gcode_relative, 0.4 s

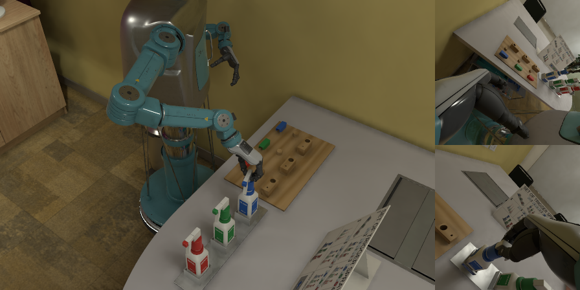R 368 -476 228, 0 0 -100, 93 -36 0, 9, tips 15 35 124, 21 58 125, 4 61 125. L 190 133 183, -32 -92 -22, -80 14 58, 96, tips 15 12 123, 21 -106 124, 4 -106 125. Base. Camera 428 -1448 1281, -12 71 -69, 99 16 -1

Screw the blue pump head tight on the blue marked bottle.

T1 G91 G1 X1.3 Y-2.3 Z-0.3 A0.1 B0.1 C-42.7 S0.0
